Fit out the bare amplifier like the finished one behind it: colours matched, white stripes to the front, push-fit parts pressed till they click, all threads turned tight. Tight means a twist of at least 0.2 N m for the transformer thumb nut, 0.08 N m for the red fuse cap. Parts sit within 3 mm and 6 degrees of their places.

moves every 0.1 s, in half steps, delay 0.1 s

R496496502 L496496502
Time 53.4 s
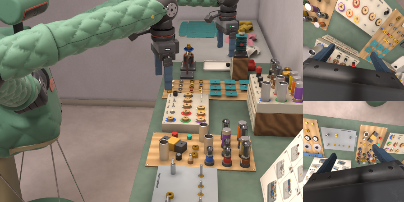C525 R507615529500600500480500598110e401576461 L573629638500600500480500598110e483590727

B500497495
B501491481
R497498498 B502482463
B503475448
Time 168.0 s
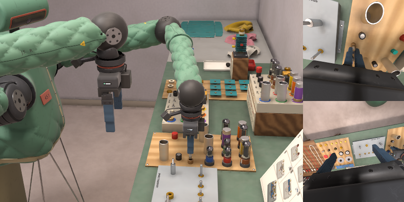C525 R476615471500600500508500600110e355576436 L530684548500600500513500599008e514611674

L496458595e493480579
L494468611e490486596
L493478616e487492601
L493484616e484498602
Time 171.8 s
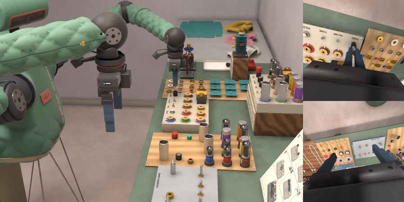C525 R475615471500600500508500600110e355577435 L524677669500600500514500599008e464618780

L500508503
L498512503
L498512503
L498514503
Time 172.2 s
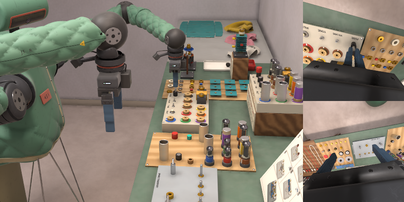C525 R475615471500600500508500600110e355577435 L524678669501600500513500599008e464619780

L498514503499500502500
hold
hold
hold
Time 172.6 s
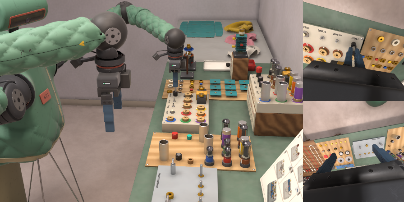C525 R475615471500600500508500600110e355576435 L524678669501600499513501599008e464619780

L499502502
L498492503
L496490502
L496492502
L496502499
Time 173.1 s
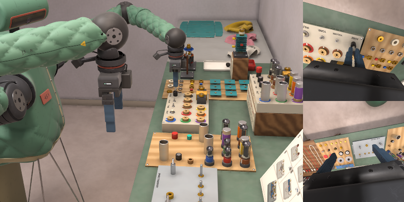C525 R476615471500600500508500600110e355577435 L524678669500600500513500599008e464619780

L497510500
L499512502
L499510502
L499506502
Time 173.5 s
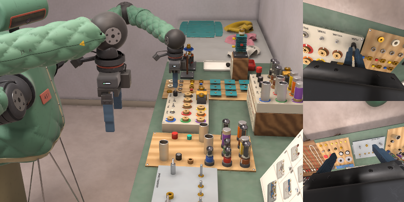C525 R475615471500600500508500600110e355577435 L524680669500600500513500599008e464620780

hold
hold
hold
L499508502e506498495
L499516502
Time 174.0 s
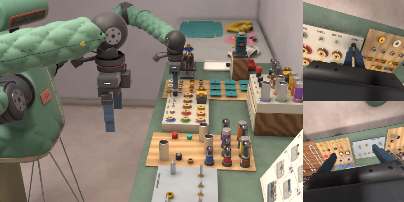C525 R475615471500600500508500600110e355577435 L524680669500600500513500599008e464620780

L499518502
L499514502
hold
hold
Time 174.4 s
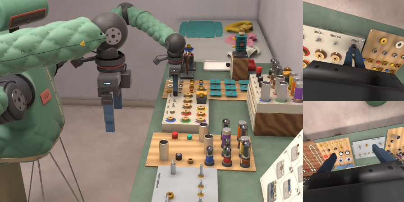C525 R476615471500600500508500600110e355577435 L524684669500600500513500599008e464620780

L499500502500500500528
hold
hold
hold
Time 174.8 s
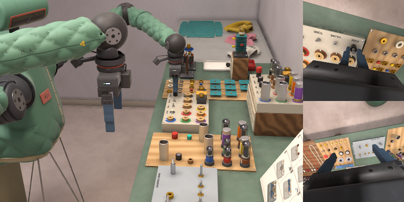C525 R476615471500600500508500600110e355577435 L525684669500600500513500599036e465620780

L496494502
L496468499500498500500
L497444493500496500500
L498440469500490500500
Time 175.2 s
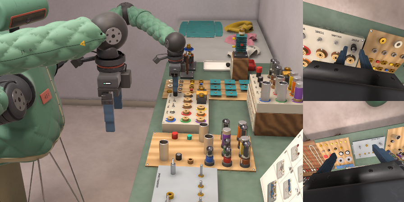C525 R475615471500600500508500600110e355577435 L524679668500600500512500599036e465619779

L495458442500484500500e542472459
L493482414500476500500e560470440
L491496395500470500500e573472422
L489504384500468500500e580474409
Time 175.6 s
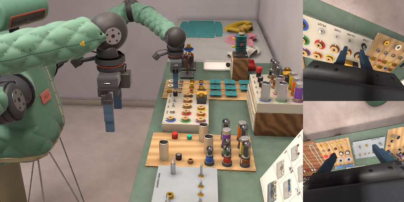C525 R476615471500600500508500600110e355577435 L523674652500600500497500600036e475612768

L488504386498468499500e576478404
L489504389498468499500e570482405
L487504385498466499500e571484398
L489506389500468500500e565486399
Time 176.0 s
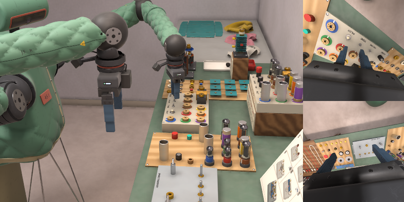C525 R476615471500600500508500600110e355577436 L522675628500600500473500596036e489607750

L488506386498468499500e561488394
L490510387498468499500e558492389
L490512387498468499500e552494390
L489520391498468499500e548500389
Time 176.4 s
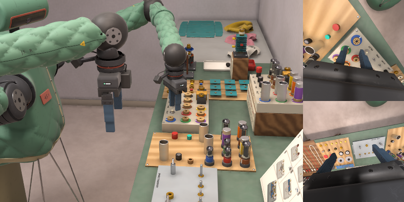C525 R476615471500600500508500600110e355576436 L520678605500600500452500588036e501604728

L491530403498472499500e541508394
L493534434500480500500
L494532467499490502500
L497524490497496500500
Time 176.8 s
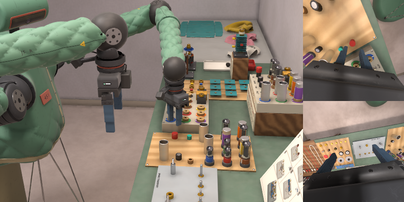C525 R476615471500600500508500600110e355576436 L519685589499600501439499580036e507606713

L498514499
hold
L499498502
hold
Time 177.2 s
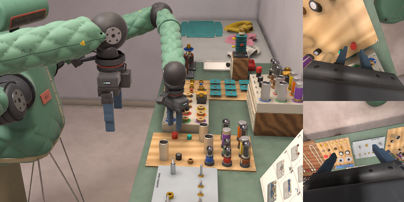C525 R475615471500600500508500600110e355576436 L519687589500600500439500579036e507607713

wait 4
L498498503
hold
hold
hold
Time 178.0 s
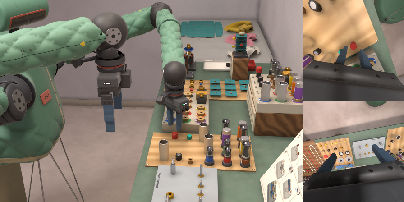C525 R475615471500600500508500600110e355576436 L519687589500600500439500579036e507607713

L499522502
L497546500
L497552500
L499538502
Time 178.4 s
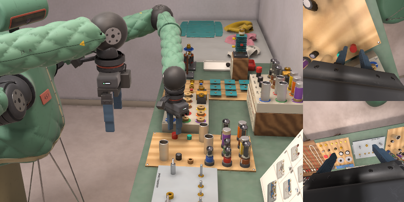C525 R476615471500600500508500600110e355576436 L519694589500600500439500580036e509611712

L499520502
hold
hold
hold
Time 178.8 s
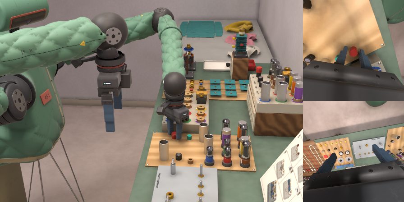C525 R475615471500600500508500600110e355576436 L519697589500600500439500579036e509613712

hold
hold
L498496503500500500464
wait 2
L499498502
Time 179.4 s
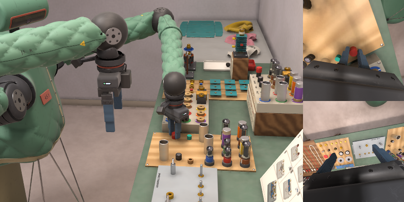C525 R475615471500600500508500600110e355576436 L519697589500600500439500579023e509613712

L499482504e499490494
L499456512501496498500
L501434533500490497500
L502430566500482500500
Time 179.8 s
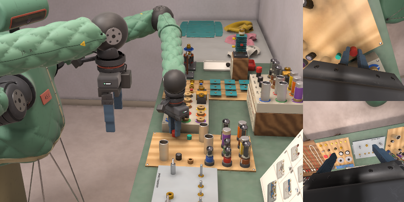C525 R476615471500600500508500600110e355576436 L519691590500600500438500578023e507608715

L504436594499474502500
L506450608499470502500e456480592
L507462611500468500500
L507470611503468500500
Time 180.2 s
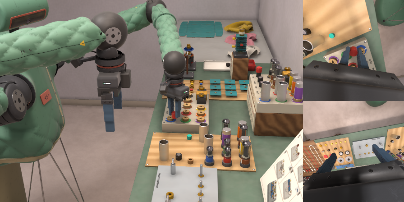C525 R475615471500600500508500600110e355576436 L520680609500600499425501566023e497603735

L506474612502466501500
L506474615500466500500e442502591
L506474615500466500500e437498588
L508474616500466500500
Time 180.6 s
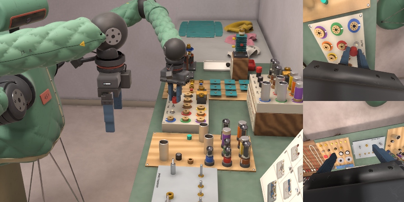C525 R476615471500600500508500600110e355576435 L522675632500600500411500546023e484603755

L507478613502468501500
L508482616502468501500e434516578
L507492611500468500500e435516569
L508502606500468500500
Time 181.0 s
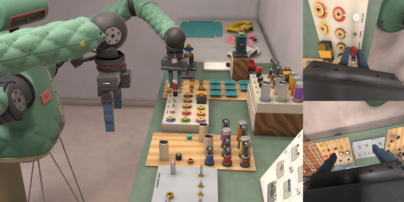C525 R476615471500600500508500600110e355577435 L523671655500600500403500524023e469606772

L503514581501478498500
L502526548503486500500
L500528517
L500520503
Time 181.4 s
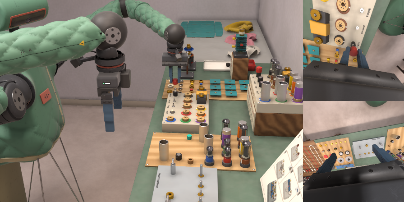C525 R475615471500600500508500600110e355577435 L524675669500600500401500510023e463611779

L499508502
hold
hold
hold
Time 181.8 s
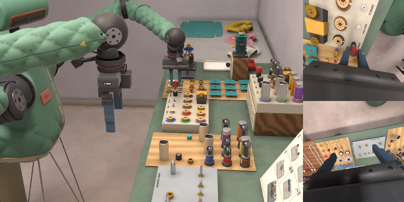C525 R476615471500600500508500600110e355577435 L524677669500600501401500510023e463611779

hold
hold
hold
L498500499
hold
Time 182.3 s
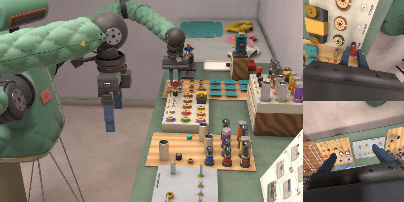C525 R476615471500600500508500600110e355577435 L524677669500600500401500510023e463611779

hold
hold
L498500503
L498502503
L498508503
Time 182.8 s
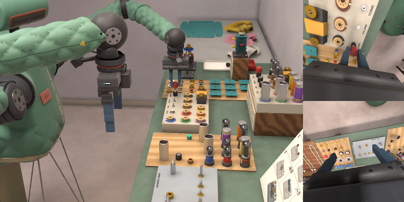C525 R475615471500600500508500600110e355577435 L524678669500600500401500510023e463612779

L499514502
L499520502
L499522502e507506497
L498514503498500499500e504504498
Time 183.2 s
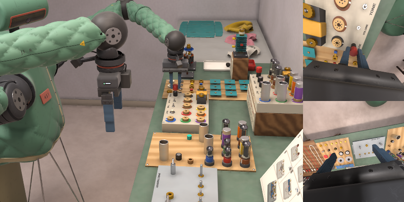C525 R476615471500600500508500600110e355577435 L524682669500600501401500510023e464613779

L499504502e504502498
Le505502496
L499504502
hold
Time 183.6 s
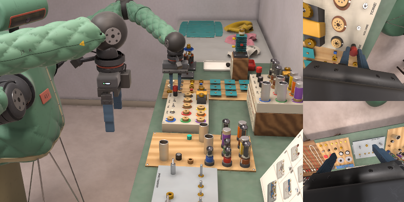C525 R475615471500600500508500600110e355577435 L524682669500600500401500510023e464612779

L499504502500508500500
L499504502500544500500
L499504502498584499500e504508498
L499504502500608500500
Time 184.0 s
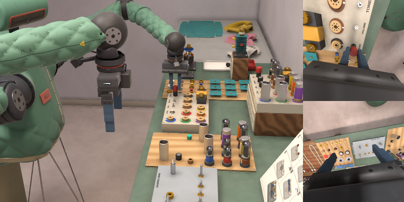C525 R475615471500600500508500600110e355577435 L524682669500600500407500538023e464613779

L499504502500614500500
L499504502500614500500e507512497
L499504502500612500500
L499504502500616500500
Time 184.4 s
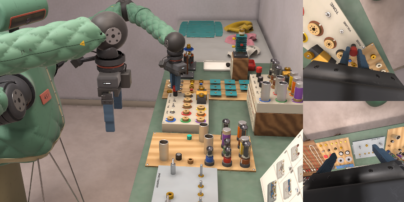C525 R475615471500600500508500600110e355577436 L524682669500600500463500593023e464615779

L499504502500612500500e508512496
L499504502500616500500
L500504500500612500500e508508496
L500504500500614500500
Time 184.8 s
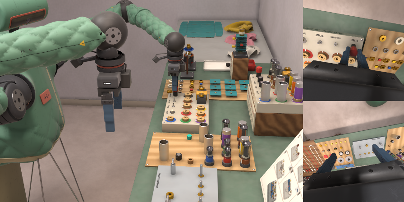C525 R475615471500600500508500600110e355577435 L524682669500600500540500592023e464617780

L500504500500606500500e508506496
L500504500500570500500
L500504500500528500500
hold
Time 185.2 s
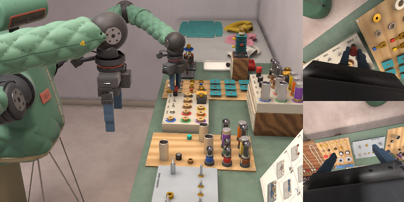C525 R475615471500600500508500600110e355577435 L524682669500600500579500561023e464618780

hold
L500504500500500500510
hold
hold
hold
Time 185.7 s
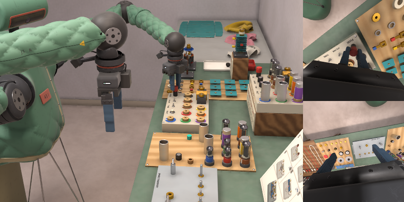C525 R475615471500600500508500600110e355577435 L524682669500600500579500561032e464618780

L497498500500498500500
L496494502500488500500
L495494504500470500500
L498496503500434500500
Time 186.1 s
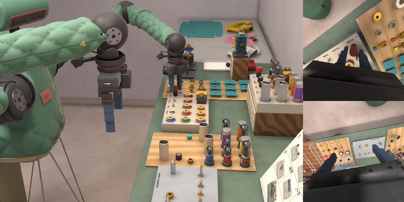C525 R475615471500600500508500600110e355577435 L524683669500600500576500565033e464618780

L499498502500404500500e505496496
L499498502500386500500
L499496502500384500500e503488495
L498498503500380500500
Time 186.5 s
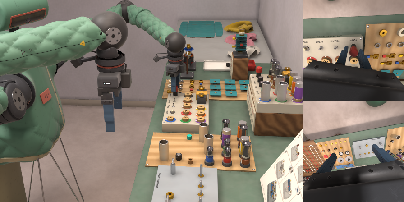C525 R476615471500600500508500600110e355577435 L524683669500600500519500598033e464617780

L499496502501382498500e503488495
L498498503500384500500
L499498502498384499500e502492497
L499498502498384499500
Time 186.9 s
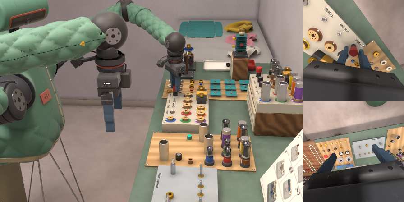C525 R475615471500600500508500600110e355577435 L524682669500600500440500580033e464615779

L499498502500382500500e505488493
L497500500500384500500
L499498502500386500500e505490493
L498496503500384500500
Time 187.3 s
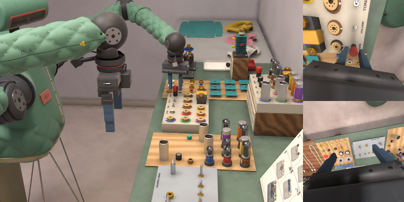C525 R475615471500600500508500600110e355577435 L524683669500600500401500510033e463613779

L498496503500382500500e505488493
L498500503500382500500
L499498502500382500500e506488492
L499498502501384498500
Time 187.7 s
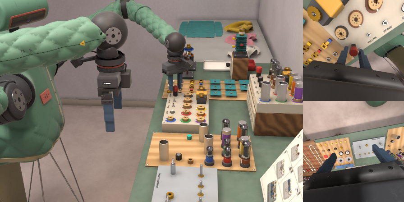C525 R475615471500600500508500600110e355577435 L524683669500600500425500433033e463611779

L500496500501384498500e506488492
L497498500500384500500
L499498502498384499500e504486491
L498498503498382499500
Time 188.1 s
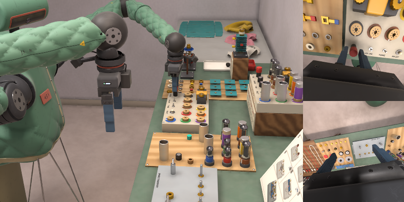C525 R476615471500600500508500600110e355577435 L524683669500600500498500400033e463608778

L498498503500384500500
L497498500500384500500e507488490
L499498502500382500500
L499496502500382500500e504482491
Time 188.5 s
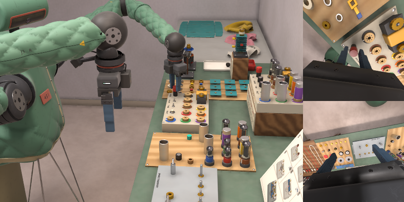C525 R476615471500600500508500600110e355577435 L524683669500600500572500431033e463606777

L498498503500390500500
L499498502500428500500
L498500503500470500500
L499498502
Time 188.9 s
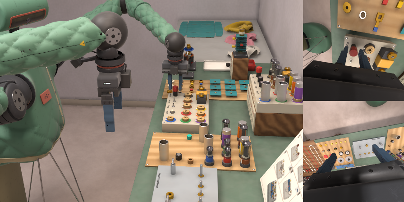C525 R475615471500600500508500600110e355577435 L524683669500600500599500486033e462604777

hold
L499498502500500500467
hold
hold
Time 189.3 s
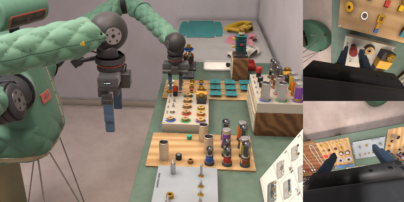C525 R476615471500600500508500600110e355577435 L524683669500600500599500487024e463604777

hold
L499496502500508500500
L499496502500544500500
L499496502500584500500e507508497
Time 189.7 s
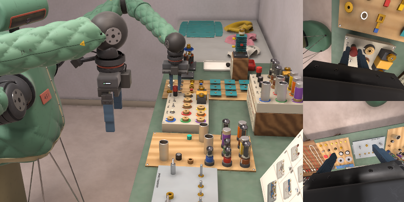C525 R476615471500600500508500600110e355577435 L524683669500600500597500475023e463605777

L499496502500606500500
L499496502500610500500e507508497
L499496502500610500500
L499496502500610500500e508512499
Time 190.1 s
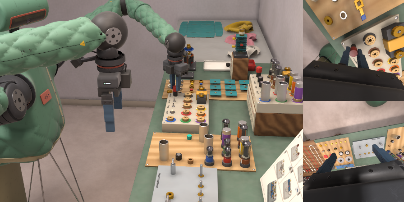C525 R476615471500600500508500600110e355577435 L524683669500600500553500415023e463607778

L499496502500610500500
L499496502500612500500e508508496
L499496502500610500500
L499496502500612500500
